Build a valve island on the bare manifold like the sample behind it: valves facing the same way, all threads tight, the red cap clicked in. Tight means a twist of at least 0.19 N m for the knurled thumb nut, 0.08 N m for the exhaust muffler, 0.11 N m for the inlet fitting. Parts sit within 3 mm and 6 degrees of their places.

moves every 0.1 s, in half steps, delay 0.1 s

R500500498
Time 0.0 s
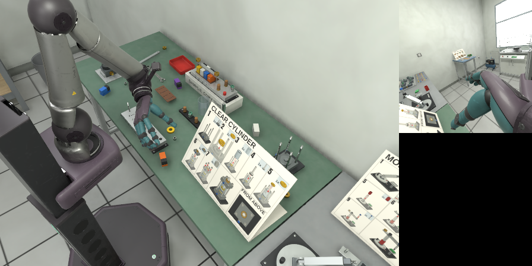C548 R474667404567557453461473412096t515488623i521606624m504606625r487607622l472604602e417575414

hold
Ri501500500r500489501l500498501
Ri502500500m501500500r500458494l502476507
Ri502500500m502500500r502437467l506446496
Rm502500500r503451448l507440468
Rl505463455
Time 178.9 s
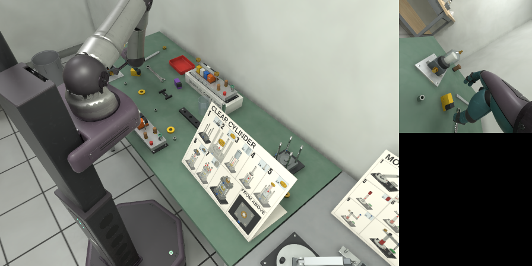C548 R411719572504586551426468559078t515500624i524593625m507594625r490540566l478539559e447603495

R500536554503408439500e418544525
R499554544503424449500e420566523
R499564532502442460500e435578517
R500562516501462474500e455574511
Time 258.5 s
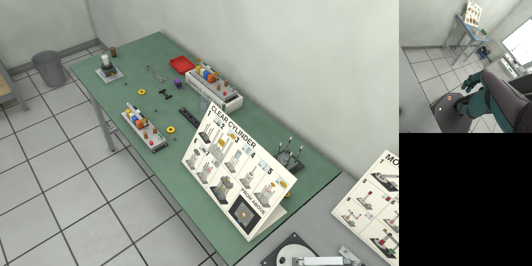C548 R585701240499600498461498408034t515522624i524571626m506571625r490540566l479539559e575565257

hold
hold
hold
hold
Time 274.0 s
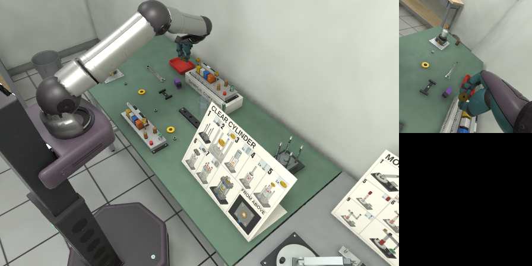C548 R481694546498600502439497579016t515529624i525559626m506562625r490543556l478542551e466600457

hold
R495498494500496500500
R487498489500488500500
R467498477500466500500
R444498462500442498500
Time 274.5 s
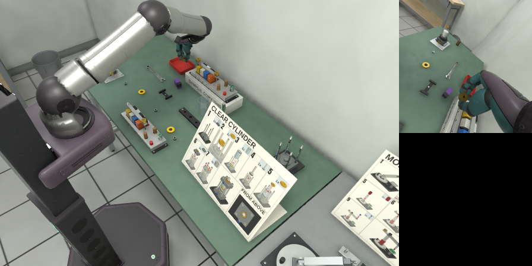C548 R480695546498600502436498577016t515529624i525559626m506562625r490543556l478542551e466600457

R418500445500414498500t502515495
R396504433500394498500
R383514424500380498500t503517495i497490496m500494498
R378524419498374500500t503518495i497489496
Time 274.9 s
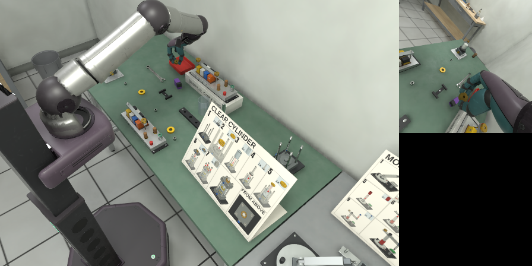C548 R468695538499600501409499542016t515529624i525559626m506562625r490543556l478542551e465600459

R374538417498370500500
R374548417496370500500
R374554417496368500500
R374558417496368500500
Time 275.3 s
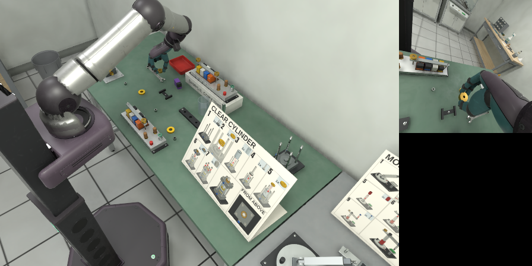C548 R449701526500600500403500475016t515530624i524559626m506562625r490543556l478542551e459601465

R374560415496368502500
R376560415496370502500
R383560420498378502500
R394558429498390502500
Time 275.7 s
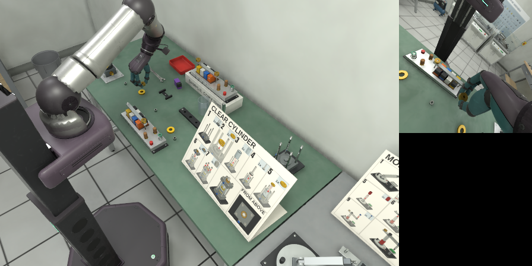C548 R430711513499600498442498419016t515530624i524559626m506562625r490543556l478542551e449601474

R418554445498414502500
R443546460498438502500
R467534475
R484522486500482500500
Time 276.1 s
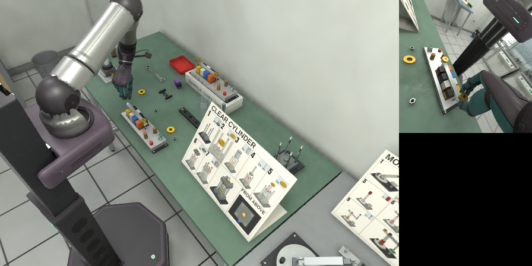C548 R417719505499600497484497401016t515530624i524559626m506562625r490543556l478542551e441604480

hold
hold
R500500498500500500500
hold
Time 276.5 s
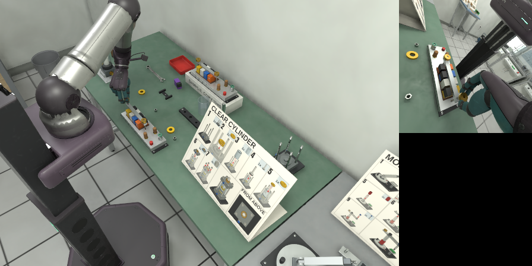C548 R416721504500600497489497401016t515530624i524559626m506562625r490543556l478542551e440604481

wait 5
R502498496
hold
hold
hold
hold
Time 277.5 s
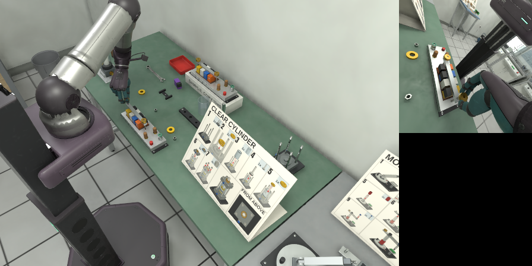C548 R416721504500600497488497401016t515530624i524559626m506562625r490543556l478542551e440604481

R502498496500500498500
R504500496498500496500
Rt502517495m500493497
R502500496
R500502496500500498500
R500506496
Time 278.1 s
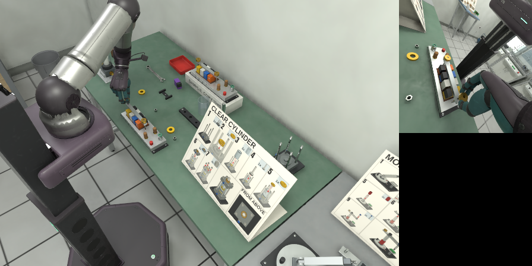C548 R416721504501600496488496401016t515530624i524559626m506562625r490543556l478542551e440605481

R500508496
R502506498500502500500
R502504498500512500500e500502500
R502502498500524500500
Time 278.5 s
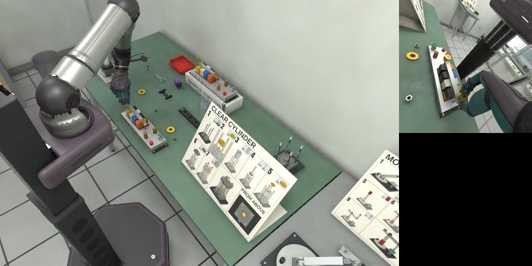C548 R416723504502600496488496401016t515530624i524559626m506562625r490543556l478542551e439606482

R500502498500540500500
R500502498502550500500
R500502496502556500500
R502500496500554500500
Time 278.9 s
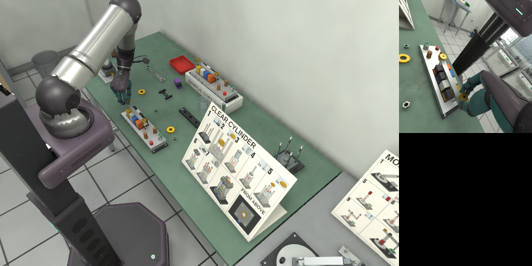C548 R416723504501600496472496404016t515530624i524559626m506562625r490543556l478542551e441606481

R500500498500540500500
R500500498
R500502498
hold
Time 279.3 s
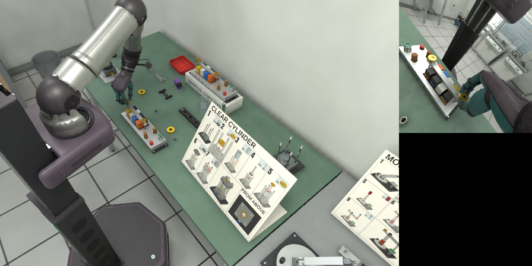C548 R416723504500600496450496414016t514530624i524559626m506562625r490543556l478542551e446606478

hold
hold
R502502496
R502504496
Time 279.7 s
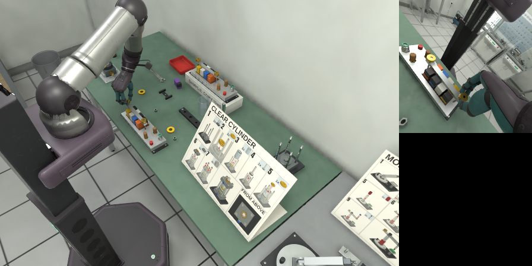C548 R416724504500600496449496414016t514530624i524559626m506562625r490543556l478542551e446606478

hold
R500502498500502500500
R502500498500512500500
R502500498500526500500
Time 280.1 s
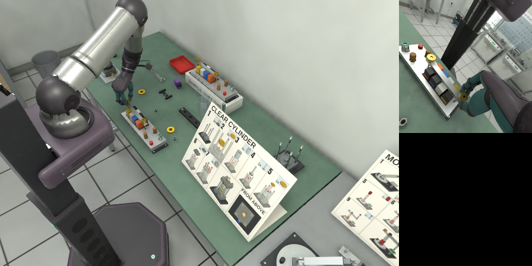C548 R416725504500600496448496414016t514530624i524559626m506562625r490543556l478542551e446607478

R502498498502548500500
R502498498502570500500
R500498498502600500500
R500498498502626500500
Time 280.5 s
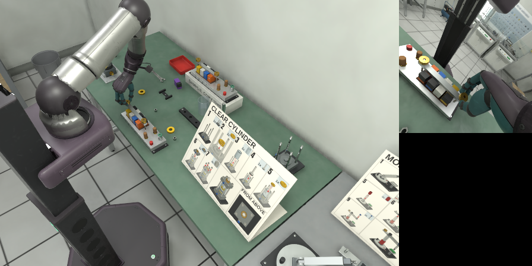C548 R416725503500600496433497426016t513530624i524559626m506562625r490543556l478542551e450606476

R502498498500644502500
R502498498500652502500
R502498498500656502500t505517495i498490496
R502498498500658500500
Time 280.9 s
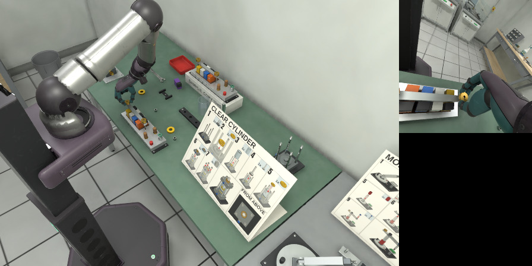C548 R416725503497600498401497486016t513530624i524559626m506562625r490543556l478542551e462603464

R502498498502658500500
R502498498500658500500
R504498496500654500500
R504498496500652500500e568618420
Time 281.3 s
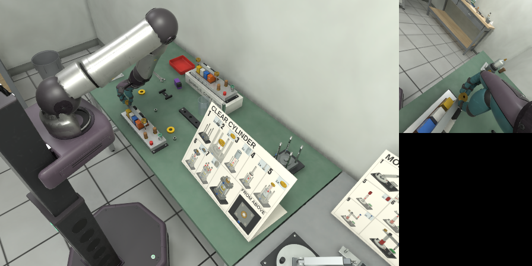C548 R416725504496600501431497572016t515529624i524559626m506561625r490543556l478542551e478607443

R504498496500650498500e539618472
R502496498502650498500
R502496498502652498500
R502496498504654498500e467646582
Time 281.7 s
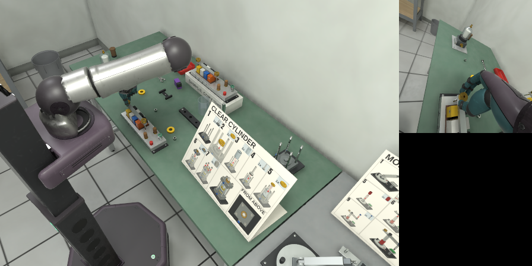C548 R416725504498600502493498600016t515530624i524559626m506562625r490543556l478542551e482621439

R502498498502654498500
R502498496502656498500
R502498496500656496500e417604606
R500498496498656496500e412546612
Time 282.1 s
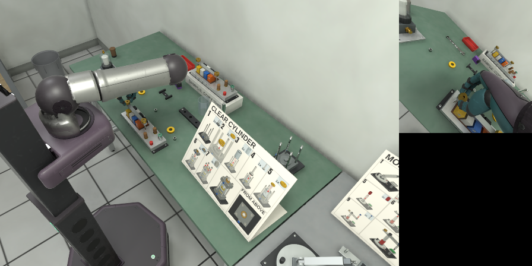C548 R416725504499600504568498573016t516529624i524559626m506561625r490543556l478542551e477642451

R500498496498656496500e410494612
R500498496498656496500t501518494m500495498e417456602
R500498496500656496500e425432587
R500496498500656496500e437416569
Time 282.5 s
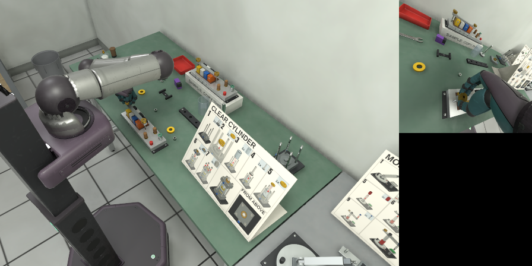C548 R417725504502600501599498489016t516528624i524558625m506560625r490543556l478542551e461644470

R500496498500658496500e450410554
R500496498500658498500t501519494i498492497
R500496500500660500500e502464502
R500496500500658500500
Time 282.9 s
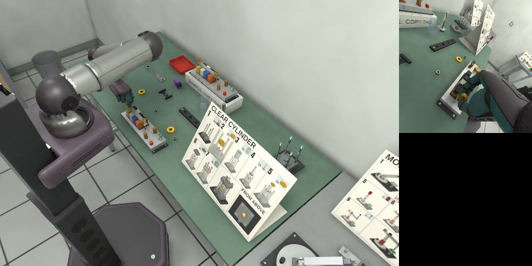C548 R417725503504600499567496426016t515528624i524557625m506560625r490543556l478542551e456634476

R500496500500658500500
R500498500500656500500
R500496500500640500500
R502496500500616502500e563522431
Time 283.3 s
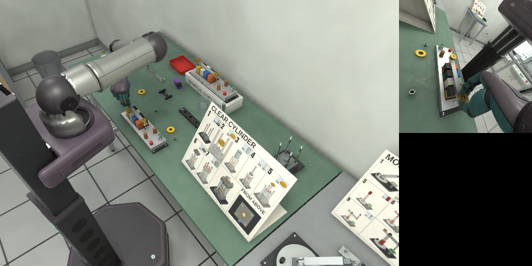C548 R417725503502600496480497402016t513528624i523558625m506561625r490543556l478542551e465635468

R502496500500580502500t505519494i499493498
hold
hold
Rt506518495m499492497
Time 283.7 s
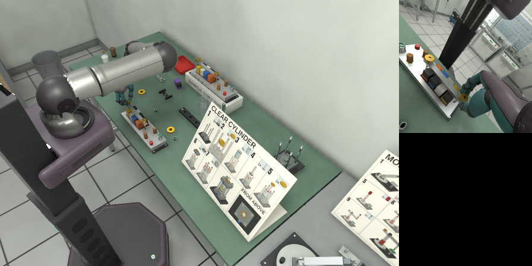C548 R416725503499600495442496419016t512529624i524558626m506562625r490543556l478542551e470637462

hold
hold
R502498500502498500500t503511497i499495498m500496498
R502498500502494500500t500502500i500499500m500499500
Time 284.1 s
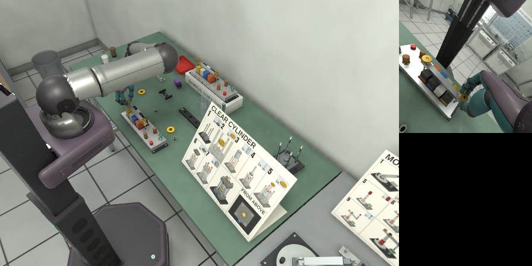C548 R416725503499600495441496420016t513529624i524558626m506562625r490543556l478542551e471637461

R502498502504478500500t500498500i500502500m500502500
R502498504504454500500t500497500i500504500m500504500
R500500504504416502500t500493499i500511499m500508499r500499501l500499501
R496500504502382502500t501494500i500512500m501508500r500498504
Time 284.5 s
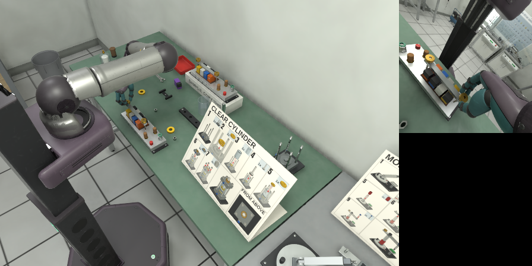C548 R417725503499600497453497412022t513526624i524561626m506565625r490543556l478542551e468636465

R496500500502356500500t502497500i500508500m501505500l501498505
R496498500500344500500r500499507l501499503e429470566
R498498498500338500500l501499506
R498498498500338498500r500500504
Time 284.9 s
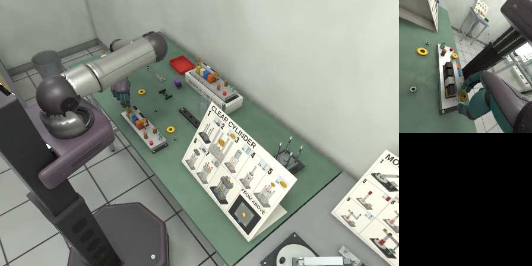C548 R416725504500600498513498401035t514522624i524571626m507572625r490541561l479540554e459633473

R498498498500336498500r500500502l500499504
R498498496500336498500
R498496496500336498500r500500501e481436506
R497496494500338498500
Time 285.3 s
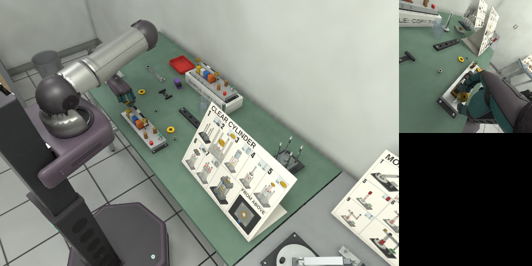C548 R416725504502600499590498456034t515522624i524571626m507572625r490540565l479539559e451623479

R497496494500338500500
R499498494500338500500e522426465
R499498492500338500500
R499498492500336500500
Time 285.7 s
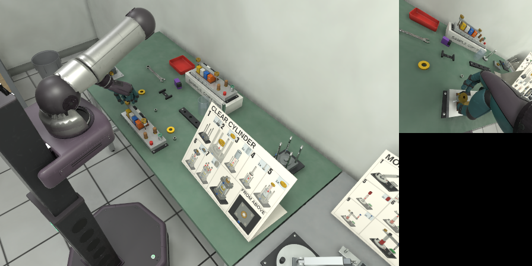C548 R416725504502600501596497529034t515522624i524571626m507572625r490540566l479539560e452614477

R499498490500336500500e552424424
R497498490500336500500e561432411
R499498490500338500500e571446398
R501498490500336500500e578468389
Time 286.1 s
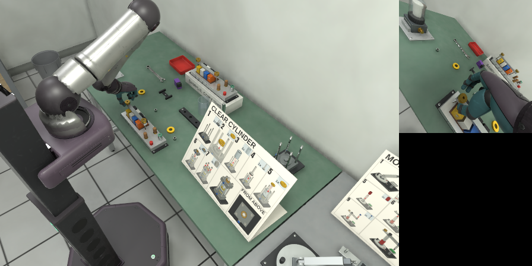C548 R416725505501600503529497596034t515522624i524571626m507572625r490540566l479539560e461601463

R505498487500336500500e589502380
R509500487500336500500
R515502488500340498500
R519502492500342498500e583616414
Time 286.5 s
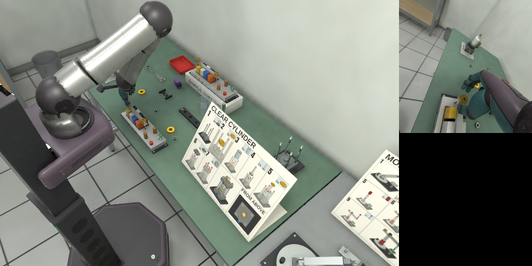C548 R414724504498600502454497589034t515522624i524571626m507572625r490540566l479539560e471600451

R520500498500344498500
R516498500498342500500
R510496503498340502500
R504496504498338502500
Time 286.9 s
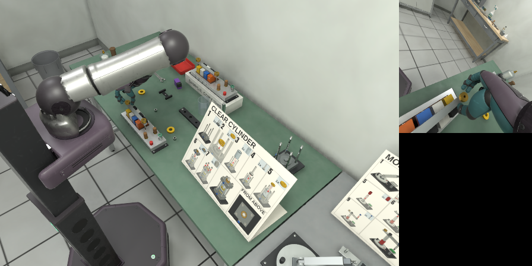C548 R416725503499600501403499525034t515522624i524571626m507572625r490540566l479539560e480617443

R500496502496338502500
R498496502496338500500
R498496502496338500500
R496496502496342500500e403504609
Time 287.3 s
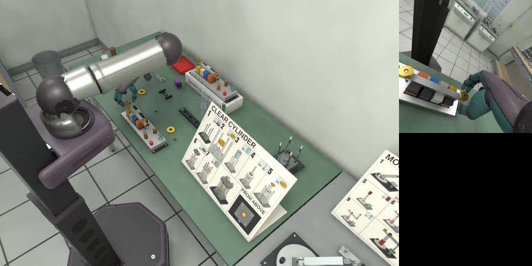C548 R417725504499600500425499433034t515522624i524571626m507572625r490540566l479539560e469626463

R496496502496362500500
R496496500496388498500
R498496500498426498500
hold
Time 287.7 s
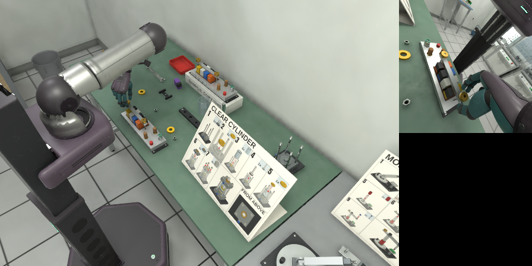C548 R416725504500600498488498401034t515522624i524571626m507572625r490540566l479539560e458625474

hold
hold
hold
hold
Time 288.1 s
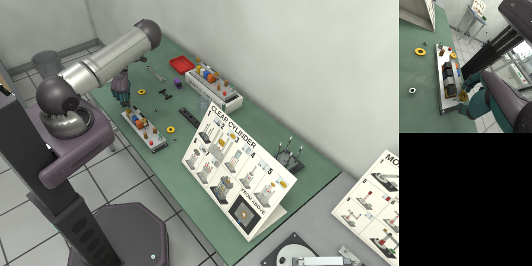C548 R416725504500600497500497400034t515522624i524571626m507572625r490540566l479539560e456624475

R500500498500502500500t500510500i500489500m500489500
R500500498500504500500t500511500
Rt500502500i499498499m500499499
R502500498500504500500t501504499i499499499m499499498r500500499l500500499
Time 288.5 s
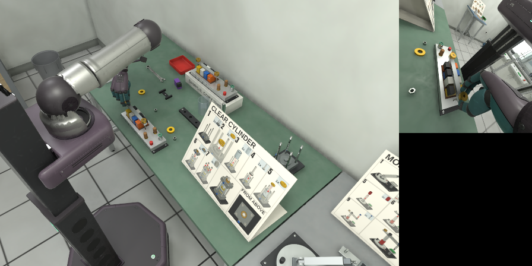C548 R416725504500600497499497400019t515530624i524563626m507564626r490540566l479539560e456625476

Rt501510497i499496498m499496497r500500497l501500497
R500498498500506500500t502514496i499493498m500493498e508508495
R500498496500522500500t501507498i499496499m500496499r500500497l501501497
R502498496502544500500t501508498i499495499m500495499r500500497l501500497
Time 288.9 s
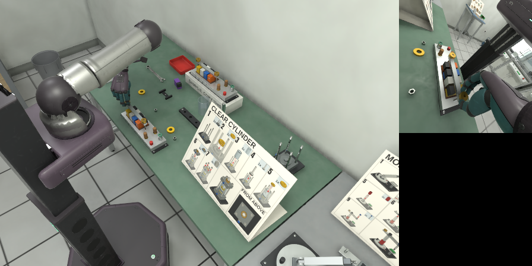C548 R416725504500600497495497400017t515531623i523564625m506564624r490540563l479539556e457626475

R502498496502582500500l500500498
R502498496502618500500r500500497l500500498
R504498496500644500500t501509498l500500498e585506410
R504498498500656500500t501510497i499494498m500495498r500501497l500501498
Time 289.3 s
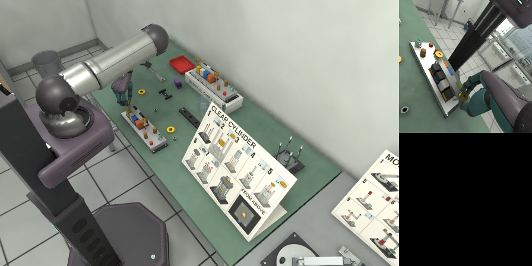C548 R417725504500600498446498416017t515531624i523563625m506564625r491540559l479539554e466626467

R504498498500660502500t502512497m500494498
R502498496500662502500t502513496i499493498m500493498l500501499
R502498496502662502500t502514496i499492498r499501499l500501499
R502498496502662502500r499501499
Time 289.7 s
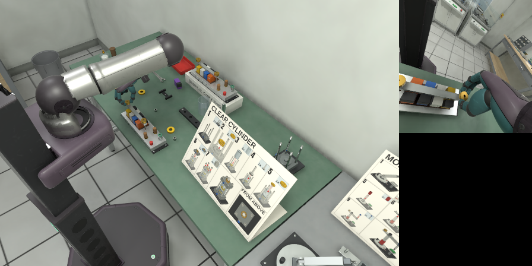C548 R417725504499600499403498475017t515532624i524563625m506564625r491541557l479540552e476624454

R502498496502660502500m500493497l500501499
R500498496502658502500
R498498496502656502500r500501499
R498498496502656502500
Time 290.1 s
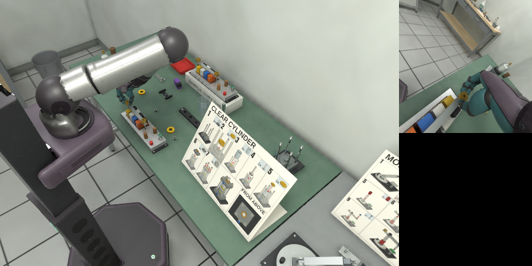C548 R416725503498600500424498565016t515531624i524562625m506563624r490542556l478542551e478608443

R498498498502656500500e396418612
R502498498502658498500
R504498496500660496500t504516495i499496498m499495498e404494615
R504500496499660494500
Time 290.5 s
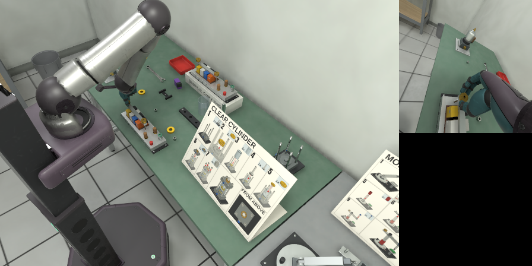C548 R416725504497600503498497600017t514529624i523560624m506562624r490543556l478542551e463599460

R503500494497660494500e421546601
R501500494497660494500
R500500496497662494500e442568577
R498498496498662496500
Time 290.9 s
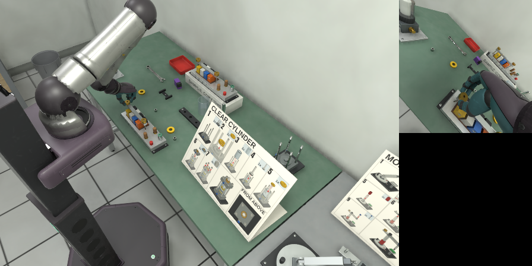C548 R416725504500600503574498567016t516530624i523561624m505561624r490543556l478542551e452606474

R498498496496662496500
R498498496496662498500t500517495i499496499m501497499e483578532
R498500498498662500500
R498500498498662500500
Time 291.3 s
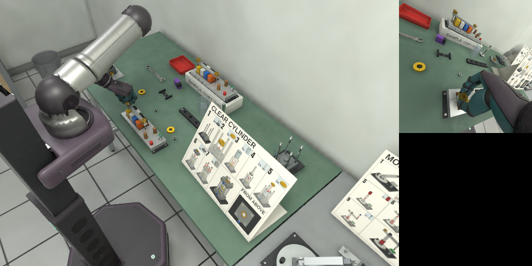C548 R416725504503600501599497487017t515530624i523561624m506562624r490543556l478542551e449617480

R500500498498662500500
R500500498498662500500
R500500498498662502500
R500500498500662502500e558552459
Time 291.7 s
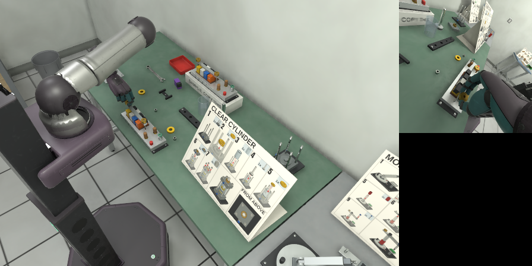C548 R416725504503600498555497417017t514530624i523561624m506563624r490543556l478542551e452626479

R502500500500662502500
R502500500500660502500
R502500500500646502500t503516495m499494498
R502500500500624502500
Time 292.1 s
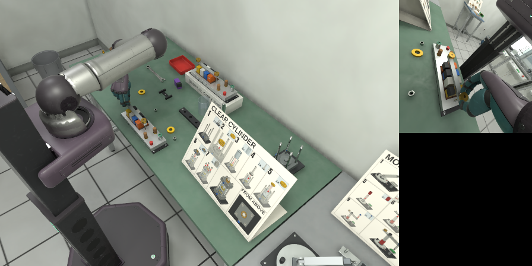C548 R417725504501600497484498401017t513531624i523562625m506563625r490543556l478542551e460631472

R502498500500586502500
R500498500500550502500
hold
hold
